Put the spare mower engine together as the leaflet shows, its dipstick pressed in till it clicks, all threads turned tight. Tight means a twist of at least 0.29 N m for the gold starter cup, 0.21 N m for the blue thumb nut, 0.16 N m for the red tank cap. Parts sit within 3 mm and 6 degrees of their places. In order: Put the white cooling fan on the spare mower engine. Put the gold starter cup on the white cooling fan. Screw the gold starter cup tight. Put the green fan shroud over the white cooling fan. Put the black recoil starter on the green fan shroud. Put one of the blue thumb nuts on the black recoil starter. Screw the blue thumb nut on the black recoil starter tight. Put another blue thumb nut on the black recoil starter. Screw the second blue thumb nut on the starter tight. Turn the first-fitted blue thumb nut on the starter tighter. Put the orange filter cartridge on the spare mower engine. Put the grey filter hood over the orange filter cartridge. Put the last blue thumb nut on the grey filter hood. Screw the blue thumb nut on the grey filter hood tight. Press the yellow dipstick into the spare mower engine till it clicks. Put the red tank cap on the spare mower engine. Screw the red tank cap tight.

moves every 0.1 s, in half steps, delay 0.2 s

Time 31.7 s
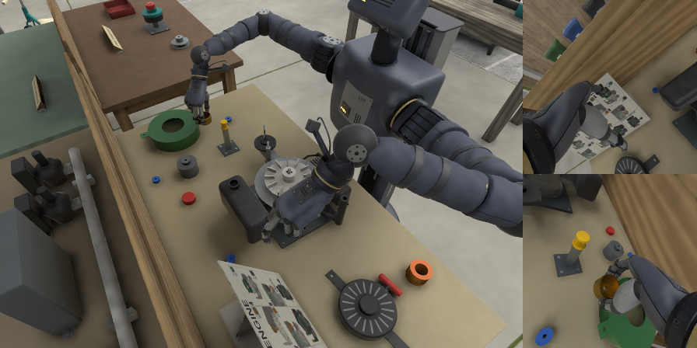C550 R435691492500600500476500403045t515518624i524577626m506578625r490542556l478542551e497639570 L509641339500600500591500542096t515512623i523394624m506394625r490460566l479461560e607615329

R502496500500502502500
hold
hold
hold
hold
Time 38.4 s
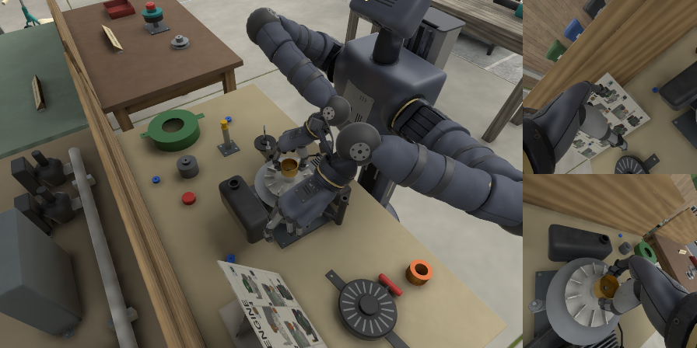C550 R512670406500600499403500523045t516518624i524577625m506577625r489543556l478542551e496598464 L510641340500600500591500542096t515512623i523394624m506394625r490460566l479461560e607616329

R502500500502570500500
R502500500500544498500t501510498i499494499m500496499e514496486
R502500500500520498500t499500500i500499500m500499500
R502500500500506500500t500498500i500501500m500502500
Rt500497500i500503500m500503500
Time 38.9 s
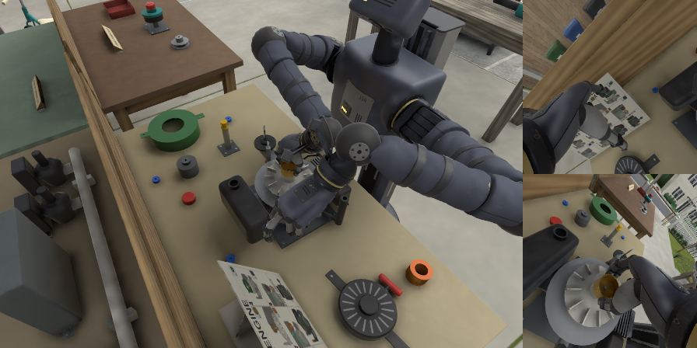C550 R512670406500600500443500582045t517517624i524577625m506577625r489543556l478542551e500603455 L510641340500600500591500542096t515512623i523394624m506394625r490460566l479461560e607615329

Rt500497500i500504500m500504500
Rt500495500i500505500m500505500r500499502l500499501
Rt499496500i500503500m500503500r500500504l500500503
Rm500501500r500499504l500499504
R498498500500488500500e493504503
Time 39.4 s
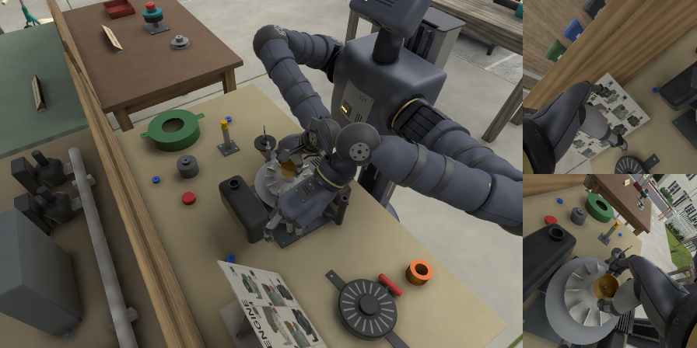C550 R513670406500600500445500584054t516513624i524582625m506582625r490543557l478542551e501602455 L510641340500600500591500542096t515512623i523394624m506394625r490460566l479461560e607615329

R498496500500472500500r501497504l501498504e485510508
R500496502500446500500r501498504
R500498502500418500500r500499504l501499503
R500498500500402500500r500500502
R500498500500398500500r500500502l500500502
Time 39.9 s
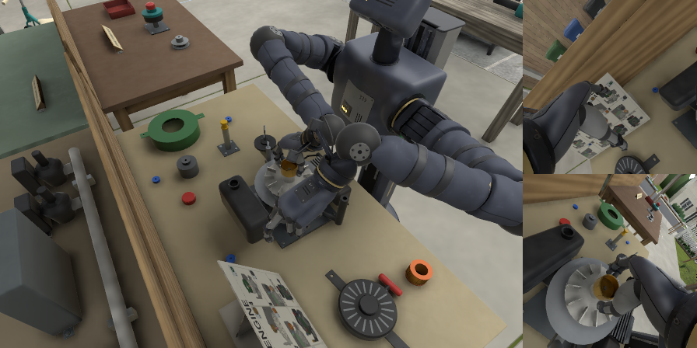C550 R512670406500600500427500569058t516511624i524584625m506583625r490540563l478539557e498603457 L510641339500600500591500542096t515512623i523394624m506394625r490460566l479461560e607615329

R500498502500398500500
R500500502500400500500
R500500502500400500500e442532576
R500500502500398498500
R500500502500398498500
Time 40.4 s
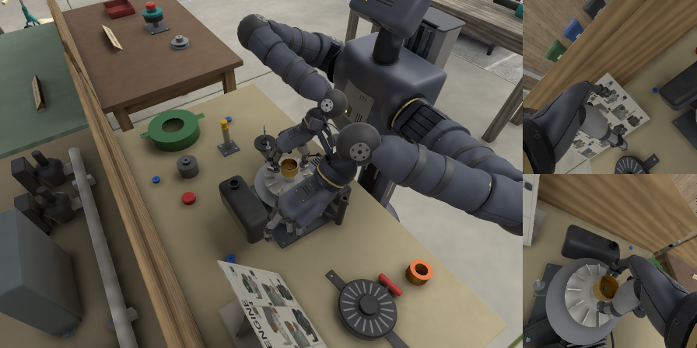C550 R512670406500600500402500479058t515511624i524584625m506583625r490540566l478539560e488602472 L510641340500600500591500542096t515512623i523394624m506394625r490460566l479461560e607615329

R500500502500400500500
R500500502498402500500e465546584
R498502500498406500500
R498500500500410498500
R498500500500412498500
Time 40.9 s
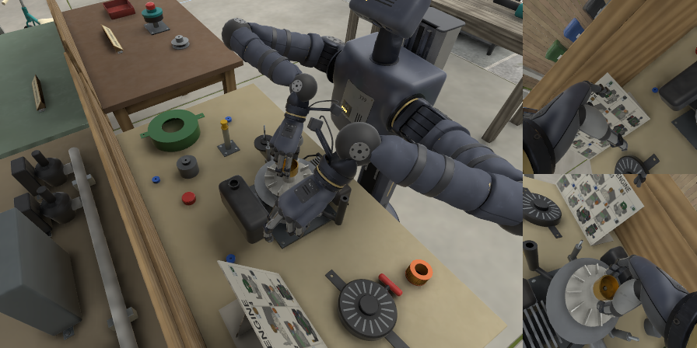C550 R512670406500600500462500407058t515511624i524584625m506583625r490540566l478539560e474614494 L510641340500600500591500542096t515512623i523394624m506394625r490460566l479461560e607615329

R498500500500414498500
R498500500500414500500e488570488
R498500498500412500500
R498502498500406500500
R500502500500400500500
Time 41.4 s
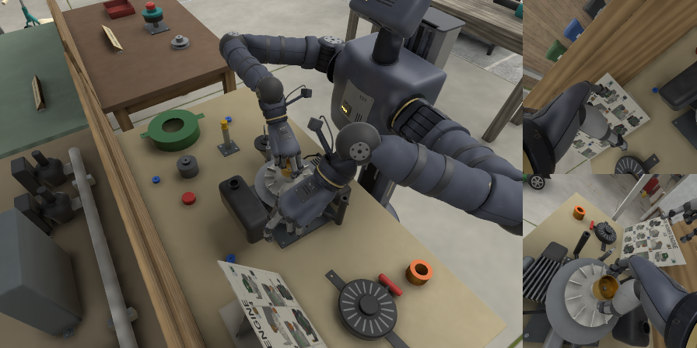C550 R512669406500600500544500410058t515511624i524584625m506583625r490540566l478539560e470630500 L510640340500600500591500542096t515512623i523394624m506394625r490460566l479461560e607615329

R502500500500398500500e516526422
R500500498500398500500
R500500498500398502500e530500410
R500500500500400502500t500503500i500497500m500498500e533472416
R500502500500420502500t500505500i500489500m500490500e530464438 Le500498500
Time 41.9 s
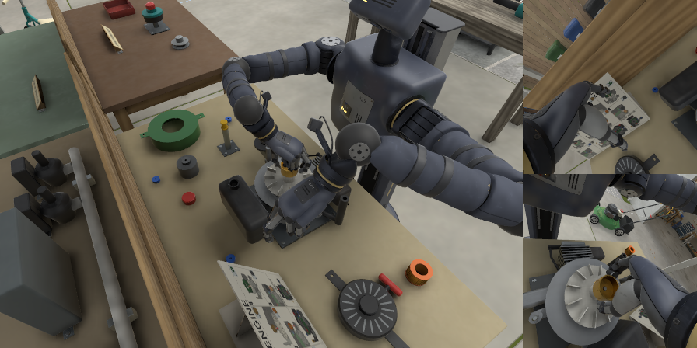C550 R512670406501600500598499482058t515511624i524584625m506583625r490540566l478539560e473640481 L510641340500600500591500542096t515512623i523394624m506394625r490460566l479461560e607616329

R500504500500446502500t500505500m500490500e522464461
R500502500500472500500t499505500i500495500m500495500
R498500500t499502500
Rt500510499i499494499m500497499r500500498l501500498
R498500502500504502500t501517497i499490498m500492497r500500497
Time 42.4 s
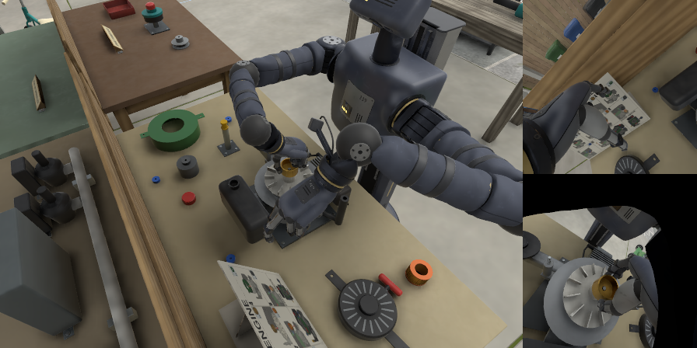C550 R512670406501600500589499545047t516514624i524577626m506576626r490540566l478539560e480634467 L510641340500600500591500542096t515512623i523394624m506394625r490460566l479461560e607615329

R498500502500520502500t502519497i499488498m500490497l501500497e491492517
R498500502500542500500t502520497i499487498m500489498r500500497l501500497
R498500502500566500500i498487498m500489498r500500497
R498500502500588500500r500500497l500500498
R498500502500598500500t504520496r500500497l500500498
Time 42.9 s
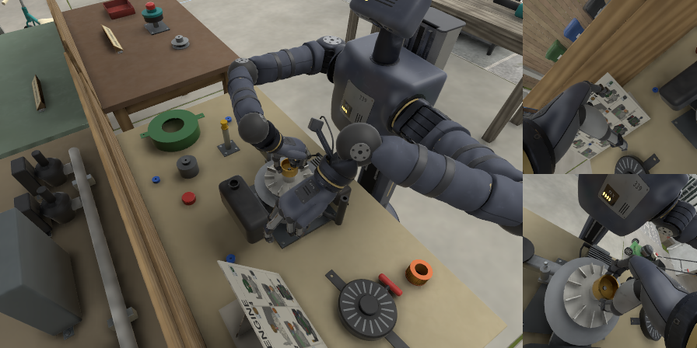C550 R512670406500600500595500530045t514516624i525576625m506576625r491540563l479539557e478633470 L510641339500600500591500542096t515512623i523394624m506394625r490460566l479461560e607615329

R498500502500600500500
R498500502500600500500r500501497l500501498e484468587
R499500504498600500500
R501500504498596500500
R501500504500588500500r499501499l500501498e511428544
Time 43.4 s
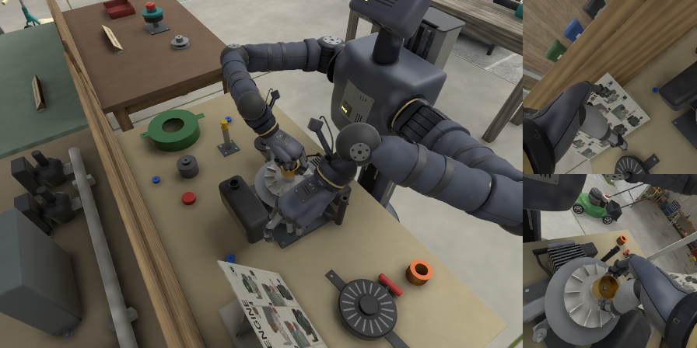C550 R512670405500600501584501445044t515516624i524576626m506576625r491540559l479539554e471630492 L510641340500600500591500542096t515512623i523394624m506394625r490460566l479461560e607616329

R502500502500582500500
R502500502498580500500
R504500503498578500500t504520496r500501499l500501499
R504500503500580500500e526448476
R504500503500582500500e514478460
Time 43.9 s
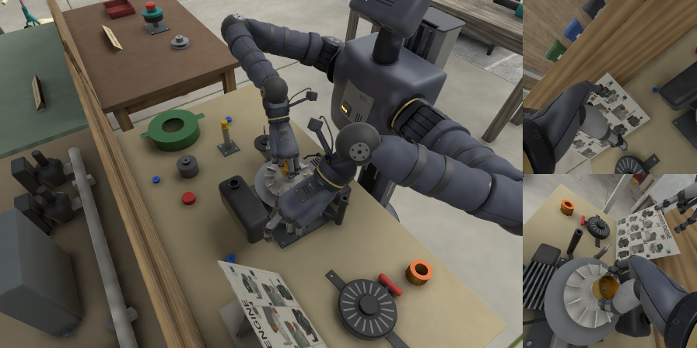C550 R512670406500600500516500401045t515516624i524576626m506575625r490541557l478541551e474612502 L510641340500600500591500542096t515512623i523394624m506394625r490460566l479461560e607615329

R504500501500586500500
R504500501500594500500
R506500499500598500500
R506500499500600500500e552464411
R504500499500600500500
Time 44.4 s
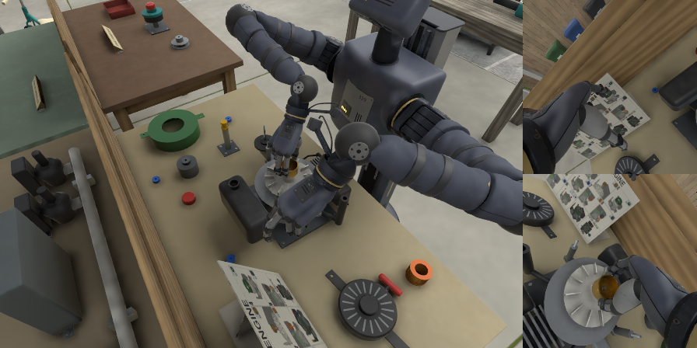C550 R512670406500600500439500420045t516516624i524576626m506575625r490542556l478542551e481602490 L510641340500600500591500542096t515512623i523394624m506394625r490460566l479461560e607615329

R505500497500600500500
R505500497500600500500e523536417
R503500496500600500500e512556425
R503500496500600500500
R503500496500600500500
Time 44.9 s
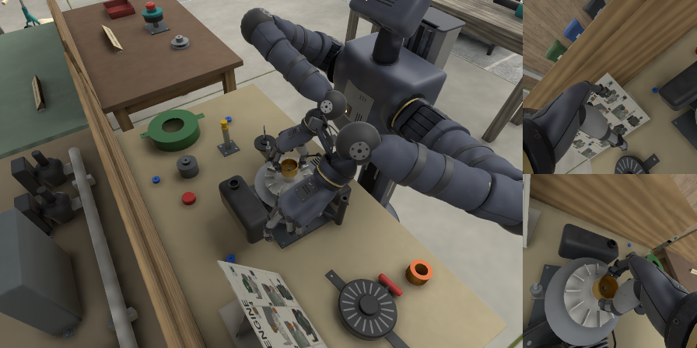C550 R512670406500600500400500503045t515516624i524576626m506575626r490542556l478542551e492600468 L510640340500600500591500542096t515512623i523394624m506394625r490460566l479461560e607615329

R503500496500590500500
R501500496500572500500e524496473
R501500496500550500500t503511499i499493499m500494499r500501500e533472485
R501500496500524500500t500501500i500499500m500499500r500501500
R501500496498508500500t500499500i500501500m500501500r500499500
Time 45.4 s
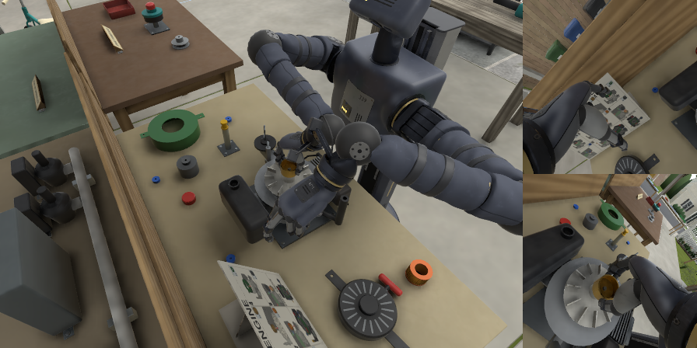C550 R512670406500600500436500577045t514516624i524576626m506575626r490542556l478542551e498605456 L510640340500600500591500542096t515512623i523394624m506394625r490460566l479461560e607615329

Rt500497500i500502500m500502500r500499500e504494501
Rt500496500i500503500m500503500
R500500498500500500500t501494500i500506500m500506500r500500502l500499501
Rt501496500m500506499r500500504l500498504
Rt501498500m500504499r500499503l501498506
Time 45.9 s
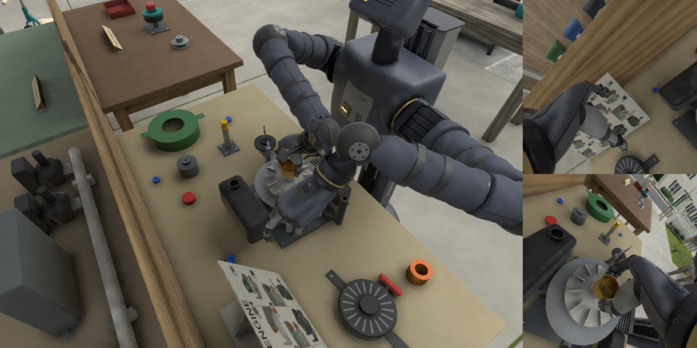C550 R512670406500600500445500584051t514513624i524579626m506579626r490542556l478542551e501602455 L510641340500600500591500542096t515512623i523394624m506394625r490460566l479461560e607615329

Ri500500499m500501499r500499506l500500504
R500500502500488500500i500499500m500499500l500500502e490510502
R500498500500472500500t500501500r500500504l500500502e483516505
R500496500500444500500
R502498502500416500500r500500502
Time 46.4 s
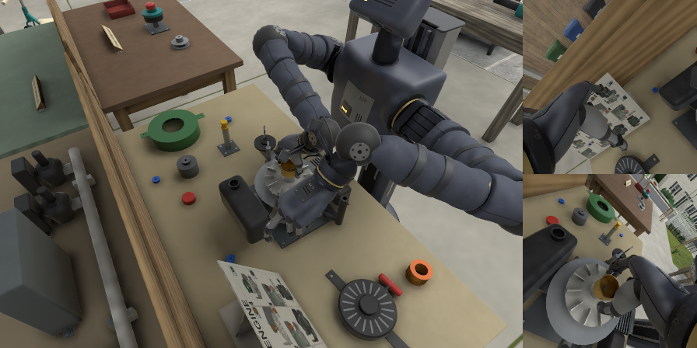C550 R512670406500600500442500582059t515510624i524583625m506584625r490540563l478540556e500603455 L510641340500600500591500542096t515512623i523394624m506394625r490460566l479461560e607615329

R502498502500402500500l500500502
R502500502500400500500
R500500502500400500500
R498500502500398500500l501499501
R500500502500398500500e442530576
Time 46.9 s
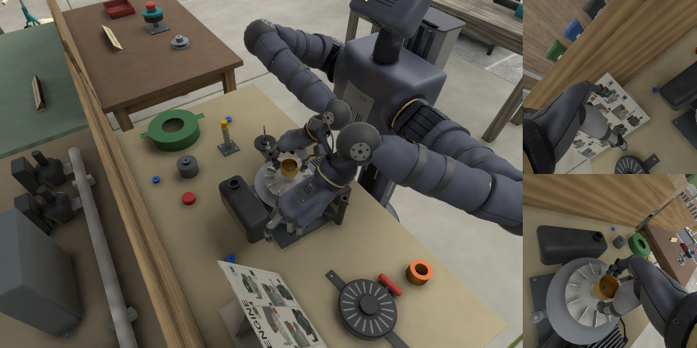C550 R512670406500600500402500518058t515510624i524583626m506583625r490540566l478540559e493602464 L510640340500600500591500542096t515512623i523394624m506394625r490460566l479461560e607615329

R500500502500400500500
R500500502500400500500
R500500502500398500500
R500500500500402500500
R498500500500408498500e476542565
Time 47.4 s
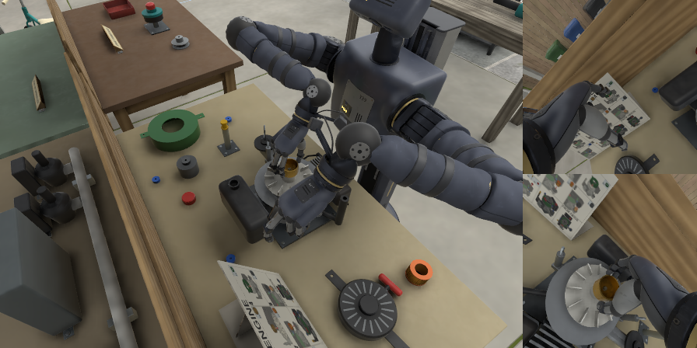C550 R512670406500600501430500429058t515510624i524583626m506583625r490540566l479539560e478609485 L510641340500600500591500542096t515512623i523394624m506394625r490460566l479461560e607615329

R498500500500412498500
R498500500498416498500
R498500500498416498500
R498500500500414500500e487570492
R498500500500412500500
